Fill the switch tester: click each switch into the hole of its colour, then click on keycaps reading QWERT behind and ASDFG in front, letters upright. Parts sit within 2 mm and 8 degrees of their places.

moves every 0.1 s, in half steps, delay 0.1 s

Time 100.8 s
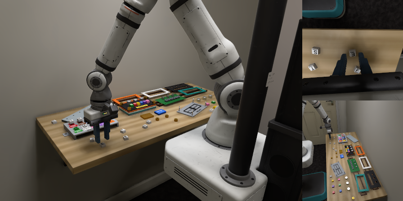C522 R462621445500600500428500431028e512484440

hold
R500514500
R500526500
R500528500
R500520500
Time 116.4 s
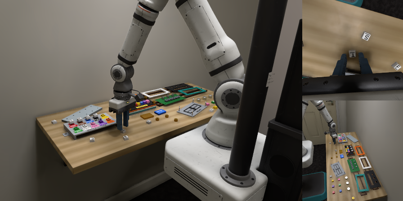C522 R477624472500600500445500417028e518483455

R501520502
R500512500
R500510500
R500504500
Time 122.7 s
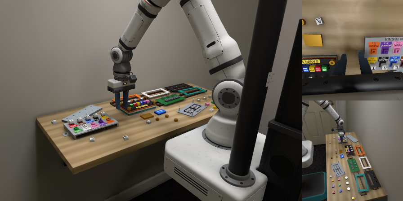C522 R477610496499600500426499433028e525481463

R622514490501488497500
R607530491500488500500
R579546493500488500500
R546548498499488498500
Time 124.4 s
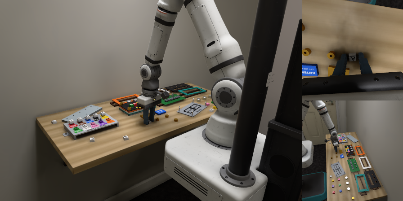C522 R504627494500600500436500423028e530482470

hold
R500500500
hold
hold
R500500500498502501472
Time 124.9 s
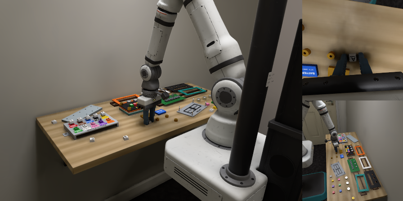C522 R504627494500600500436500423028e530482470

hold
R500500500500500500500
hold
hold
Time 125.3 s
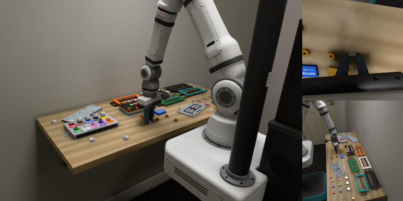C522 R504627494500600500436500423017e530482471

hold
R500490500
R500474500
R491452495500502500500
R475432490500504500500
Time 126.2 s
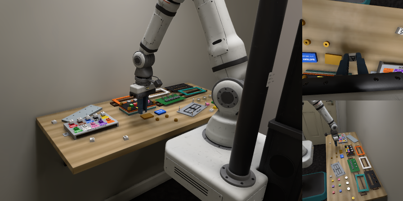C522 R494612490500600501433500426017e535476459

R380498454498508501500
R379500452500508500500
R379502452498508501500
R379500452498508501500
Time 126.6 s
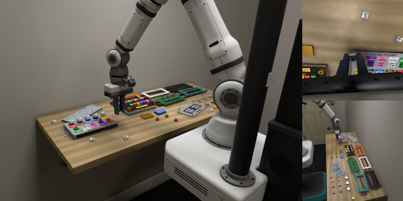C522 R470610481501600500429501430017e523480455

R378502455499508503500
R378504455501508502500
R391512459501510502500
R412522465498510501500
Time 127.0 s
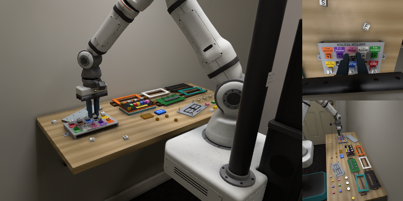C522 R445611471500600500425500434017e510488452

R442528477498508501500
R471524490500506500500
R492516497501504502500
hold
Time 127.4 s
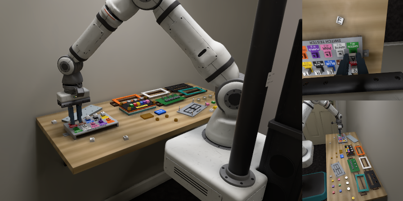C522 R432615466501600500421501438017e500496450

hold
hold
hold
R500508500
R498516501
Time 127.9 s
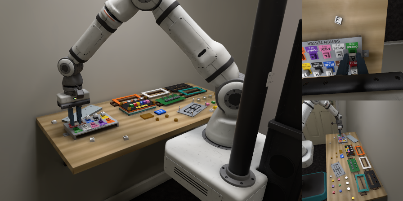C522 R432616466500600500421500439017e500496450

R498518501
R500514500
R500512500
R500514500
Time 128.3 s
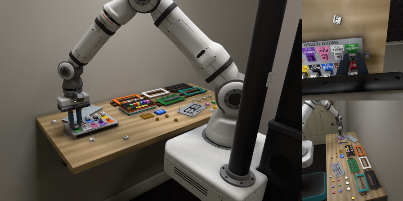C522 R432620466500600500421500439017e499497451

R500516500
R500522500
R500526500
R500532500
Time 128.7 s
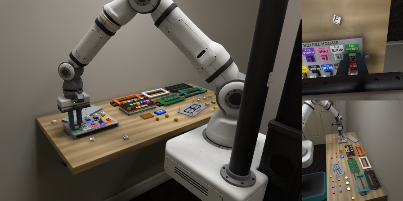C522 R432620466500600500421500439017e498498451

R500534500
R500536500
hold
R500532500
R500520500
R500504500
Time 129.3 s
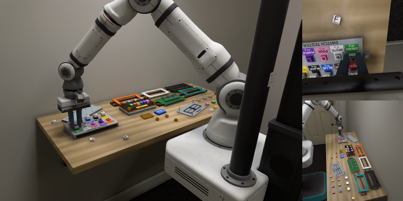C522 R432620466499600500421500439017e498498451

R500502500
hold
hold
R500502500500500500511
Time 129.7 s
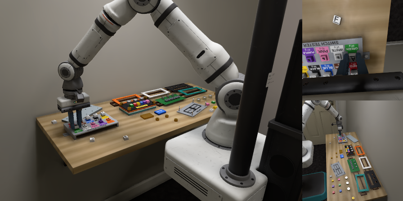C522 R432620466500600500421500439017e498498451

hold
hold
hold
R501490502
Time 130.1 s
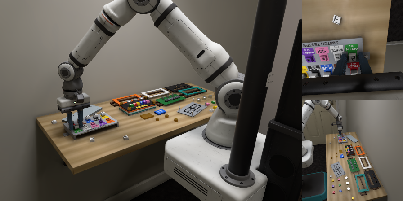C522 R432620466500600500421500439028e498498451

R503474501
R519460498500502500500
R549454492500504500500
R582462487500506500500
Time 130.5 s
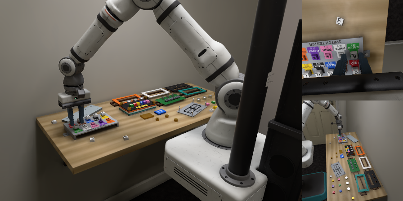C522 R434615466500600500420500439028e501495450

R606476484500508500500
R618490483499508498500
R620498482499510498500
R620506482500510500500
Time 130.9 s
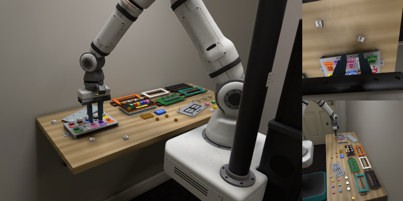C522 R456610463500600500417500444028e514484448

R618516483500508500500
R603530483499508498500
R576544488499508498500
R544548494499508498500
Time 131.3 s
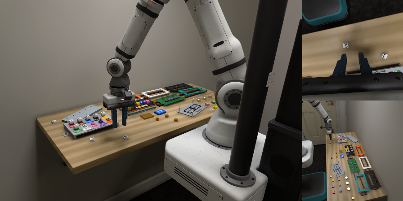C522 R478615459500600500414499449028e525477446

R519536498500508500500
R506520499
hold
hold
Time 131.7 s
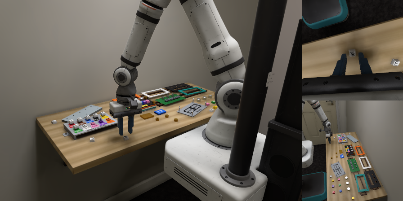C522 R482621459499600500412499453028e522479447

hold
R500514500
R502526499
R502528499
R502520499500502500500
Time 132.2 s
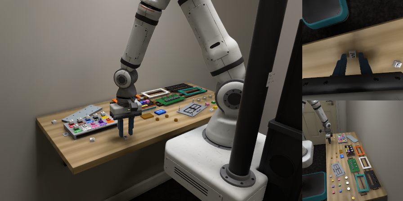C522 R482624459500600500412500453028e520480448

R502512499
R500508500
hold
R500502500
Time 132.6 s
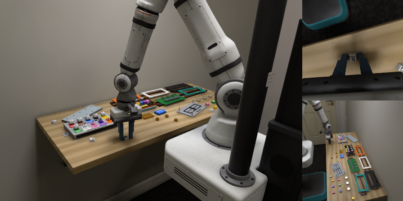C522 R482627459500600500411500454028e517482449

hold
hold
R500500500
R500500500500500500472
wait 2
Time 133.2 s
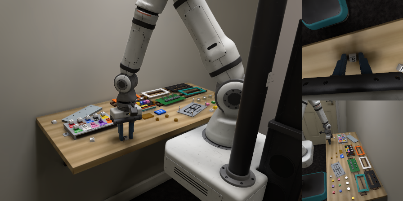C522 R482627459500600500411500454025e517482449

hold
hold
hold
R500490500
R500474500
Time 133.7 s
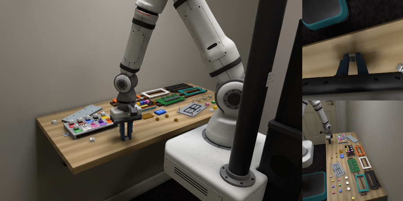C522 R482627459500600500411500454017e517482449

R490452503500498500500
R473432509500496500500
R448430516502494499500
R425444523501492497500
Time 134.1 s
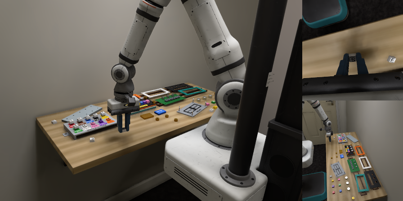C522 R478616460499600500412499452017e523478447

R407468527499490498500
R399488529500490500500
R397498530501492502500
R397502530501492502500
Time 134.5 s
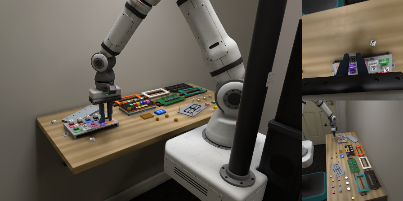C522 R460610465501600500416501446017e520480448

R403510529500490500500
R417522527500490500500
R442526517501492502500
R470524508501494502500
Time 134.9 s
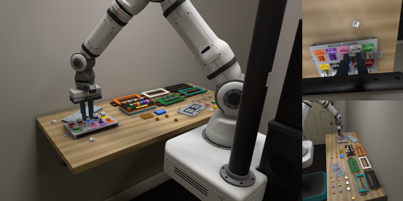C522 R441613471501600500419501441017e507490452

R492514502501496502500
hold
hold
R500500500
hold
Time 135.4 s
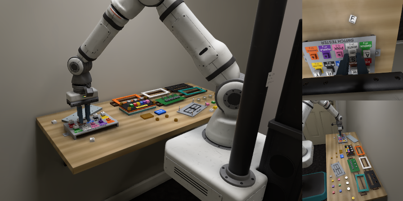C522 R439616471500600500421500439017e504493453

hold
R500508500
R501516502
R501518502
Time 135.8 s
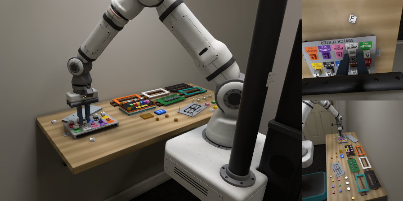C522 R439617471500600500421500439017e504493453

R500514500
R502512499
R500514500
R500518500
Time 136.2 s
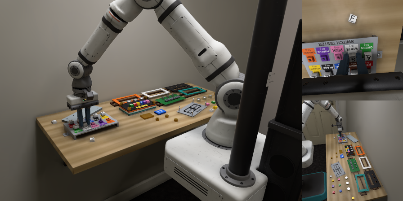C522 R439620471500600500421500439017e502495453

R500522500
R500528500
R500530500
R500534500
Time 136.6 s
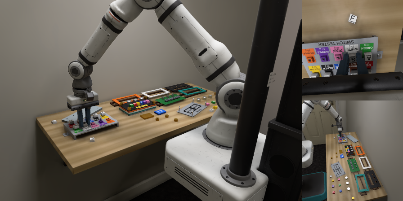C522 R439620471499600501421500439017e502495453

hold
R500536500
R500532500
R500520500
R500506500
R500502500
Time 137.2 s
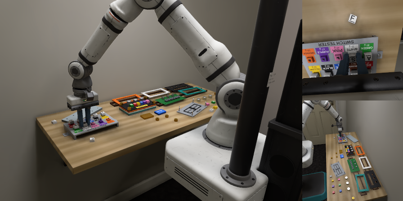C522 R439620471500600500421500439017e502495453

hold
hold
R500502500500500500511
hold
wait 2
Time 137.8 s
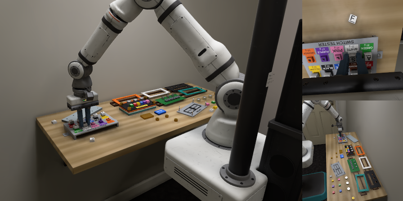C522 R439620471500600500421500439020e502495453

R500496500
R501482502
R506468504
R531456514500498500500
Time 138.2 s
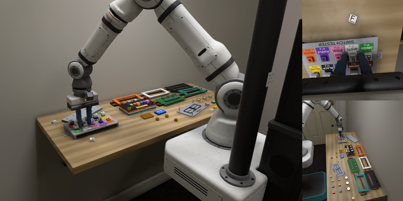C522 R439619472500600500421500439028e503494453

R563456525
R597468540500498500500
R619484549500496500500
R628496554
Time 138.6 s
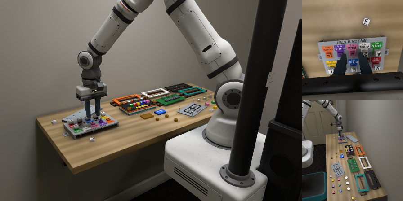C522 R450611476500600500421500438028e513486454

R629500555499496498500
R631500554
R631500554499496498500
R630500553
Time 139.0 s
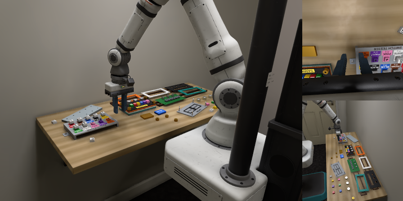C522 R476610487500600500423499436028e527479458

R628502554502496499500
R629500555
R630500557501496497500
R632500556501496497500
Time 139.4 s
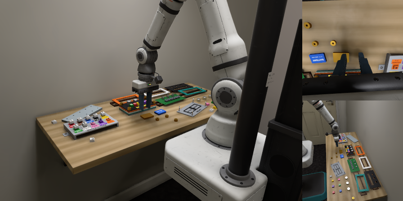C522 R502611498499600500425499434028e540475462

R629500555
R631500554502496499500
R629500555
R632500556501496497500
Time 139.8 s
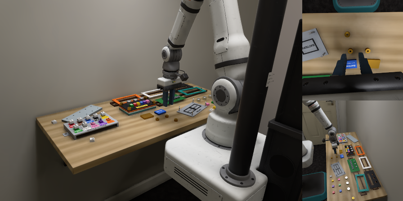C522 R528610509499600500426499433028e552473466

R630500557
R630500557501496497500
R630502557
R631510554501496497500
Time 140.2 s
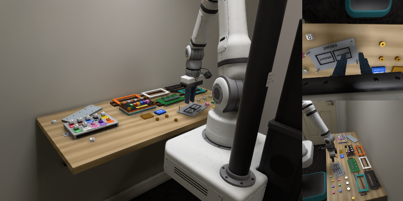C522 R554610520499600500428499431028e563473470

R624520553499496498500
R596536542499496498500
R563548529501496497500
R532544516
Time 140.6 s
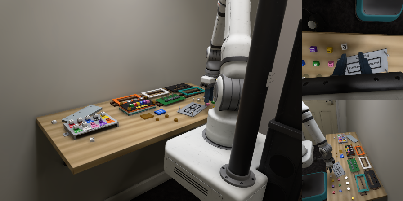C522 R578614529499600499430499429028e574477479

R512528507
R504512503
R500504500500498500500
hold
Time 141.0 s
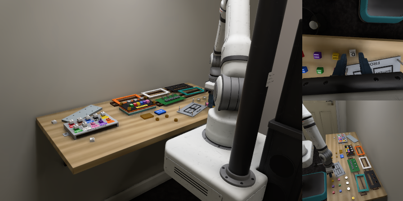C522 R582621531500600500431500428028e577481486

R500500500500500500500
hold
hold
R498514501
R498528501
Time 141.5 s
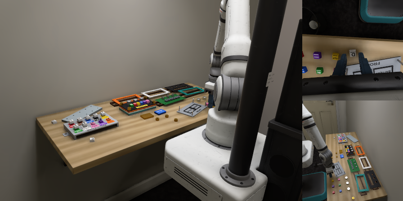C522 R582621531500600500431500428028e577481486

R500530500500502500500
R500520500
R500512500
R500508500
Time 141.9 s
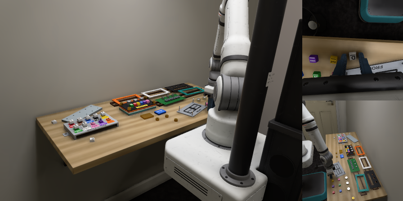C522 R582626531500600500430500428028e577484490

hold
hold
R500500500
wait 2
R500500500500500500472
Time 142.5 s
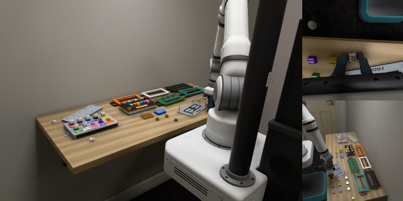C522 R582627531500600500430500428028e577484491

hold
hold
hold
hold
hold
